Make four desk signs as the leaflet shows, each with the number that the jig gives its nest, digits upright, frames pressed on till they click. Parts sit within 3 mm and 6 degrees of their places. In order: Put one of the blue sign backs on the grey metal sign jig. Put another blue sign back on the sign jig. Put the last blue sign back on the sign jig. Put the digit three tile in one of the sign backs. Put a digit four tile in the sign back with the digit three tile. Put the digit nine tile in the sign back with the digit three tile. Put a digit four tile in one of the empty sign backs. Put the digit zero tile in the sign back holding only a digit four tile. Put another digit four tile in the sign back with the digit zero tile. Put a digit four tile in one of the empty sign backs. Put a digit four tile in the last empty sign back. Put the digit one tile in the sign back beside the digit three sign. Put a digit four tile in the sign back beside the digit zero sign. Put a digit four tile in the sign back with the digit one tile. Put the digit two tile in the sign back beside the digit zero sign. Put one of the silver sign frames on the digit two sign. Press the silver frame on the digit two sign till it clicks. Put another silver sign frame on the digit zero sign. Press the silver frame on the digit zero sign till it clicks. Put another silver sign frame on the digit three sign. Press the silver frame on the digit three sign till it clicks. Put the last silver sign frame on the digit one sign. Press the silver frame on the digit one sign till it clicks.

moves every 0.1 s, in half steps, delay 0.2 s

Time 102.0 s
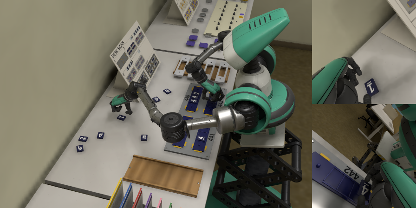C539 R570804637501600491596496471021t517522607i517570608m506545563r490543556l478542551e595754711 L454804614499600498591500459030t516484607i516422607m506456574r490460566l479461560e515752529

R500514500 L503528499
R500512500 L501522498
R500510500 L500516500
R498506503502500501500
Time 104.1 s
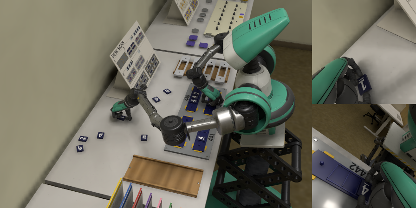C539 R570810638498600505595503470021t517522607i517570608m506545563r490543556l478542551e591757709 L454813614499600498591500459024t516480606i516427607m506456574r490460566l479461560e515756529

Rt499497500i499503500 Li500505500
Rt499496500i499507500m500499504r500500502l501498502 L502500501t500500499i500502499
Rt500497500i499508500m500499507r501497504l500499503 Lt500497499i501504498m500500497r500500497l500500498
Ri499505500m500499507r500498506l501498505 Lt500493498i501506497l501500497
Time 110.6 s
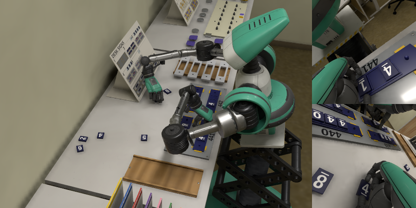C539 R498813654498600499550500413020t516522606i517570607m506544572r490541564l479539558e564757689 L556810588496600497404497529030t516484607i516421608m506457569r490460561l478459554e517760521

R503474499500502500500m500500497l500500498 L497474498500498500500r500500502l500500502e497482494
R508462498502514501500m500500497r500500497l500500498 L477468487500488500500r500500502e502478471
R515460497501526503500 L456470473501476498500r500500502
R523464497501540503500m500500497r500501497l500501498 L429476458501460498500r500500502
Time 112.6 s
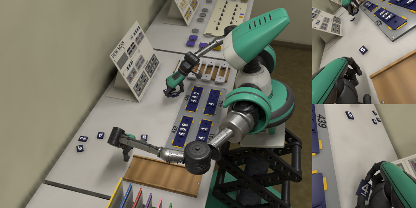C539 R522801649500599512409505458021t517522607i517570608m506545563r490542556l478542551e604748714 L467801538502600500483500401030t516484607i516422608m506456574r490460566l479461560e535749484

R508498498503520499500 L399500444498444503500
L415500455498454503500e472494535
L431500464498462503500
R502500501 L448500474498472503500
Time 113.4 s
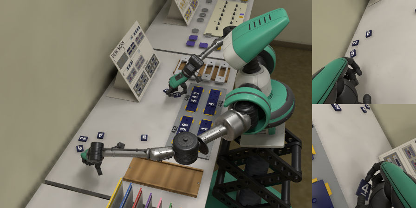C539 R524801648502599513403505476021t517522607i517570608m506545563r490542556l478542551e602749713 L436801521500600501541501409030t516484607i516422608m506456574r490460566l479461560e526749497

hold
hold
hold
B500501499
R500500500500502500500 B498504492
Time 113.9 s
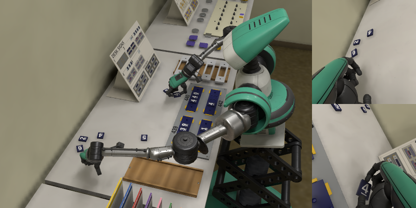C539 R524801648502599513403505476020t516522607i517570608m506545563r490543556l478542551e602749713 L435801521499600500542500409030t516484607i516422608m506456574r490460566l479461560e525749497

B494509479
B489516464
R504496497 B485523450
B481529438
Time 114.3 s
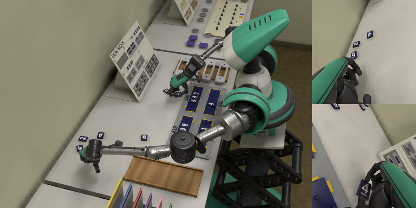C539 R527802649503599513402506481020t516522607i517570608m506545563r490543556l478542551e605749712 L433801525499600500538500408030t516484607i516422608m506456574r490460566l479461560e524749498

B479533429
B478535423
B478536421
B478536422
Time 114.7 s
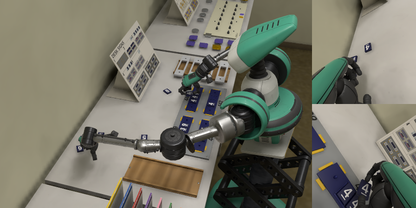C539 R546801651505599512400505501020t516522607i517570608m506545563r490543556l478542551e637749696 L430801548499600500519501402030t516484607i516422608m506456574r490460566l479461560e511749504

L500500500 B479534427
B481530435
B484524447
B488518461
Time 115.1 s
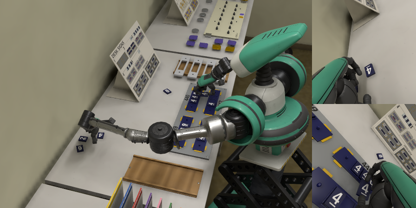C539 R563801649508599511402505519020t516522607i517570608m506545563r490543556l478542551e658749680 L430801570499600500501500400030t516484607i516422608m506456574r490460566l479461560e503749511

B493511476
hold
hold
hold
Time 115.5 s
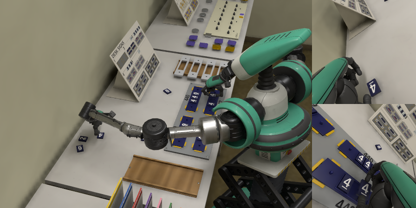C539 R572801647509599510404505529020t516522607i517570608m506545563r490543556l478542551e671749666 L431801581499600501491500400030t516484607i516422608m506456574r490460566l479461560e498749516

hold
hold
hold
R500500500
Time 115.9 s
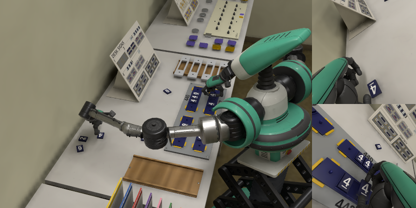C539 R572801648509599510404505529020t516522607i517570608m506545563r490543556l478542551e672749666 L431801582499600500491500400030t516484607i516422608m506456574r490460566l479461560e497749516

hold
hold
hold
R504506497495502502500 L504512497
R506514494492504502500 L506526497
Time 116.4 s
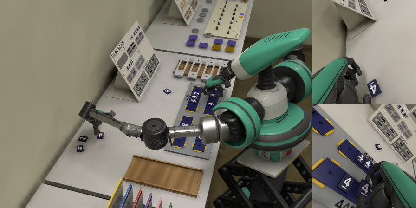C539 R572801648509599510404505529020t516522607i517570608m506545563r490543556l478542551e672749666 L431801582499600501491500400030t516484607i516422608m506456574r490460566l479461560e497749516

R506522494492504502500 L506538497
R502524497 L503538499
R500520500 L500536500
R500516500 L500530500
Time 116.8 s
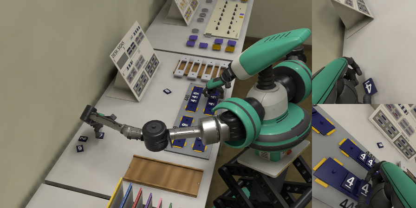C539 R573804647508600506405506530020t516522607i517570608m506545563r490543556l478542551e673750665 L432806581499600501491500400030t516484607i516422608m506456574r490460566l479461560e498751515

R500512500 L500522500
R500510500 L501516498
R497506498498500503500
R495504497494500506500
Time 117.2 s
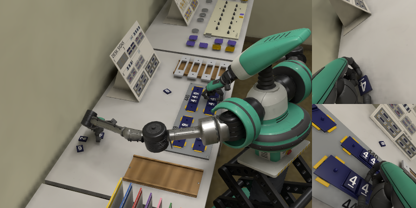C539 R572808647508600506405505530020t516522607i517570608m506545563r490543556l478542551e673751665 L432812581499600501491500400030t516484607i516422608m506456574r490460566l479461560e498753517

R497504498489500512500
R500506500484500516500
R502504501488500514500
L500500500
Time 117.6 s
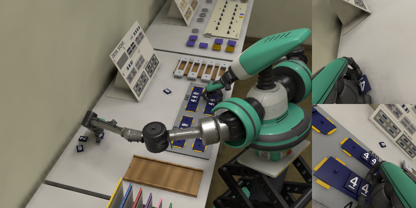C539 R572809646502600501405502530020t516522607i517570608m506545563r490543556l478542551e675752664 L432812581499600501491501400030t516484607i516422608m506456574r490460566l479461560e498754516

hold
hold
hold
Rt501504499i501495499 Lt501495500i501505500
Rt500499500i500499500
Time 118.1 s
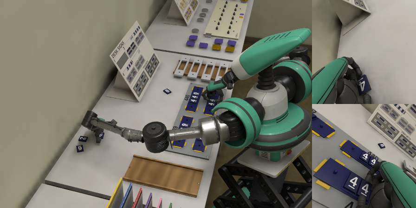C539 R572809646497600497405498530020t516522607i517570608m506545563r490543556l478542551e679751663 L432813581499600501491500400030t516484607i516422608m506456574r490460566l479461560e498754517

Ri500501500 Li501505500
Rt500498500i500502500 Lt500497500i500505500
Rt500497500i500503500 Li500505500
Rt499497500i500504500 Lt500502500i500501500
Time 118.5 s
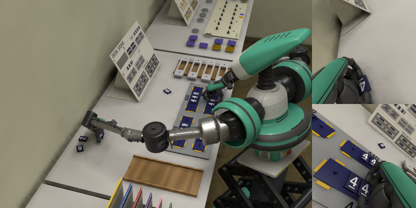C539 R572809646497600497405498530022t516521607i517571608m506545563r490543556l478542551e679751663 L432813581499600501491500400023t517479607i517427608m506456574r490460566l479461560e498754517

Rt499495501i499508500m500499504r500498503l500498503 Lt500499499i501502499m500500499l500499499
Rt500497500m500498507r500497504l500499503 Lt500495498i501505498m500500497r500500497l500500498
Rt498498500i499503499m500498507r500498506l501498506 Lt500492498i501507497l501500497
Rt500500499m500500506r500500504l501499503 Lt500494498m500500497r500500497l501500497
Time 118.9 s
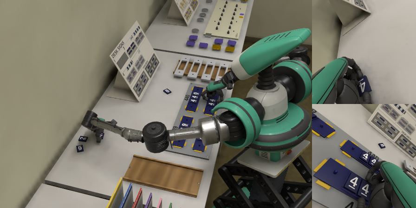C539 R572809646497600497405499530029t515517607i516577608m506544565r490542558l478541552e678751663 L432813581499600501491500400022t517480607i517430608m506456573r490460566l479461559e498754517

R500492500t501500500m500501504r500500503 L500492500t501492498i501508497m500500497r500500497
R502480501t501500500m500501503r500500502l500500502 L500480500m500500497r500500497l500500498
R511472509500504500500r500500502 L511466501500506500500m500500497r500500497l500500498
R528470525500512500500m500500501r500500502 L531456501500514500500m500500497r500500497l500500498
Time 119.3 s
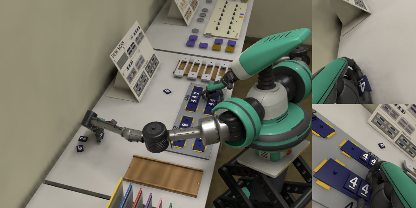C539 R572808646497600497405499530030t516516607i516578607m506544573r490540563l478540556e679751663 L432811581499600500491500400021t517478607i517430607m506456569r490460561l479461556e498753516

R550474542501522498500r500500502l500500502 L559458501499524502500
R570480560501530498500 L587466500499536502500m500500497r500499498l500499498
R585490573501538498500l501500501 L611478502499546502500e513486436
R596496583501542498500l501499501 L632488502499554502500e513486439
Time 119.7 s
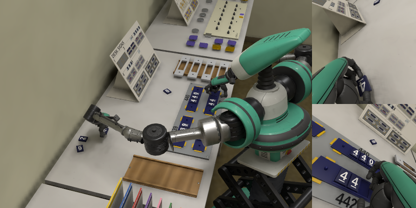C539 R578803652498600497408499540030t516516607i516578607m506544574r490540565l478540559e685748660 L440804581498600500480500402021t517478607i517430607m506456566r491460558l479461553e498751510

R601498590502544497500 L642494504501558503500m500499498r499499499l500499499e515488444
R602500591502546497500 L646498501501562503500
R600500588502544497500 L646498501501562503500
R590500580502542497500 L646502501499562502500r500499499l500499499
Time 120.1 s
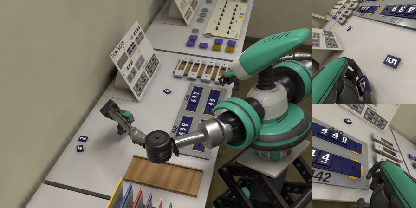C539 R598802669498600499423499564030t516516607i516578607m506544574r490540566l479539560e701742649 L465802581495600501446498416021t517478607i517430607m506455563r490459557l479459552e501748498

R577498571502536497500e530492462 L645500503501562503500
R565500559501530498500 L643500502502562501500
R550500546501522498500 L646500501502562501500
R535500531501516498500 L646498501502560501500
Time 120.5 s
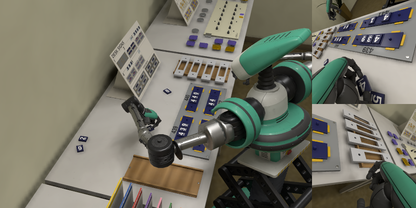C539 R616802684499600500444500583030t516516607i516578607m506544574r490540566l479539560e710737639 L494802581492600504416495446021t517478607i517430607m506455562r490458556l478458551e503748492

R522500519501510498500 L646498501503560502500e492504523
L643498502503562502500e487506536
L639500502504560500500e484510549
L628504500503554499500
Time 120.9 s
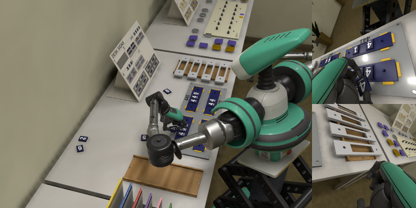C539 R623802690500600500452500588030t516516607i516578607m506544574r490540566l479539560e712737635 L522802581492599509401493484021t517478607i517430607m506455562r490458556l478458551e502749494

L609508501503546499500
L590512500503538499500
L564518499503526499500
L538522498501514498500
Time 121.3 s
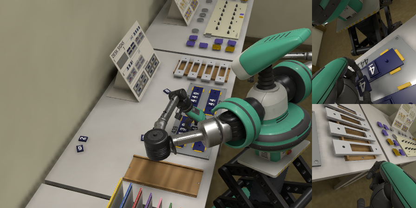C539 R623802690500600500452500588030t516516607i516578607m506544574r490540566l479539560e712737635 L546803581495599513402492520021t517478607i517430607m506455562r490458556l478458551e499751504

L516520500501506498500
hold
hold
L500498500500500500500
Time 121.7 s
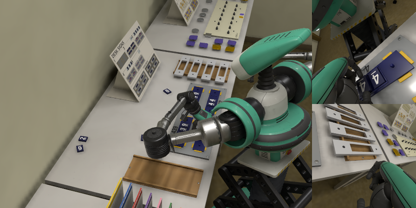C539 R623802690500600500452500588030t516516607i516578607m506544574r490540566l479539560e712737635 L553807581496599514405492529021t517478607i517430607m506455562r490458556l478458551e499755510

hold
L500500500t499492497i501508498r500499500
L500502500500500504500
L499504502499500506500
L500506500
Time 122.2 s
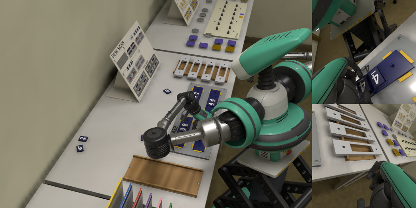C539 R623802690500600500452500588030t516516607i516578607m506544574r490540566l479539560e712737635 L553807581496599514405492529021t517478607i517430608m506455562r490458556l478458551e499755510

L500508500
L502508497497500501500
L505504496494500499500
L504506497484500496500
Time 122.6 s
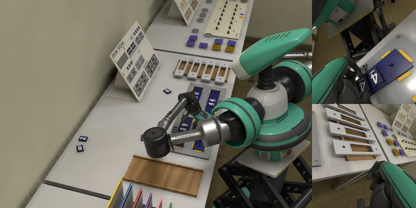C539 R623802690500600500452500588030t516516607i516578607m506544574r490540566l479539560e712737635 L553809581494599513405490529021t516478607i517430608m506455562r490457556l478458551e499755511

L502508501476500494500
L500506500481500496500
hold
hold
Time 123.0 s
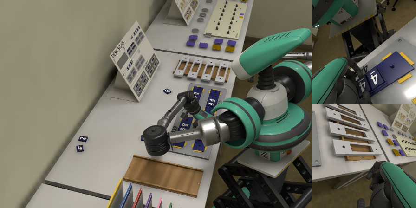C539 R623802690500600500452500588030t516516607i516578607m506544574r490540566l479539560e712737635 L553809580497600502405496530021t517478607i517430607m506455562r490457556l478458551e499756515

Rt499497503i499503504 L501500498t499494498i501506498
R500498500t499495506i499504507 L501498498t500498499i501502499
L501496498t500501500i500499500
L501494498t500502500
L500484500t499503500i499498500e497486501
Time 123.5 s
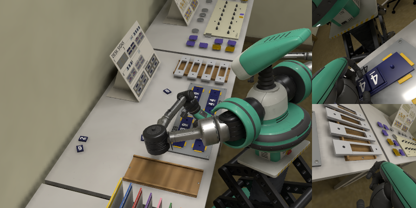C539 R623802690500600500452500588034t515513610i515581612m506544574r490540566l479539560e712737635 L553809580496600501405496530021t517478607i517430607m506455562r490457556l478458551e499757516

L494474499500498500500t499504500i499495500m500501502r500501502l500501501
L476472498500486500500t499504500i499493500m500501507r500500504l500502504
L457476499498472499500m500501508r500501503l501503504
L435482498500458500500m500501507r500502506l501501505
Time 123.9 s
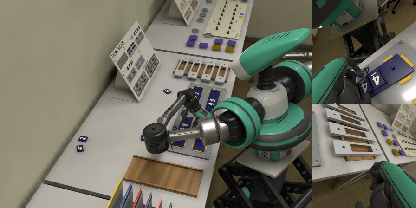C539 R623802690500600500452500588037t515511613i515582614m506544574r490540566l479539560e712736635 L553807580496600501405496530026t516481607i517427607m506455563r490457556l478458551e498755516

L420488496500450500500m500500505
L407494494500440500500r500501505l500500503
L400496495500436500500m500500502r500500502
L398498494500432500500r500500502l500500502
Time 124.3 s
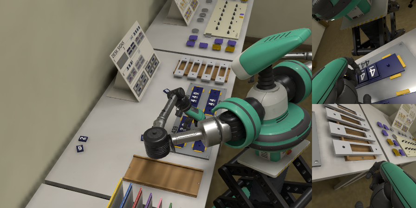C539 R623802690500600500452500588037t515511613i515582614m506544574r490540566l479539560e712737635 L542803580496600500400496505030t516484607i516422607m506457572r490460563l479461557e499751505

L397500495500432500500
L395502494500432500500
L395500494502434501500
L395500494502434501500
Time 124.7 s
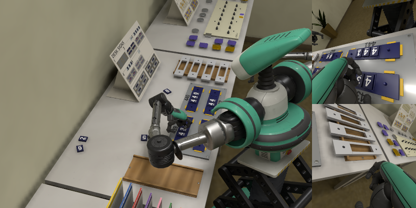C539 R623802690500600500452500588037t515511613i515582614m506544574r490540566l479539560e712737635 L522802579498600498409497459030t516484607i516422607m506457574r490460566l478461559e503748491

L395500494502432501500
L395500494500432500500
L396500493502432501500
L398500494501432503500
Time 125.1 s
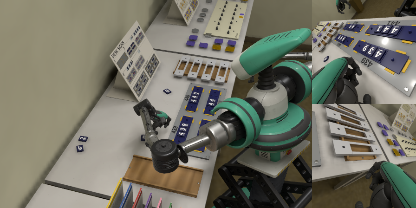C539 R623802690500600500452500588037t515511613i515582614m506544574r490540566l479539560e712737635 L501802578499600498437498423030t516484607i516422607m506457574r490460566l478461559e507746484

L398500494501432503500
L399498496502434501500
L397500495502434501500
L397500495501432503500
